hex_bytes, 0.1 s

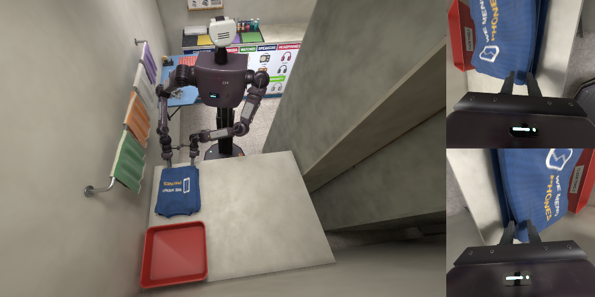R -427 1126 528, 4 74 -67, 9 -67 -74, 26. L -257 1127 547, -16 72 -67, -8 67 74, 26. Base. Camera 1212, -1 85 52, 100 2 0

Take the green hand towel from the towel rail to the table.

80A7E379E800800800C2F81081C79F800800800C37800800800
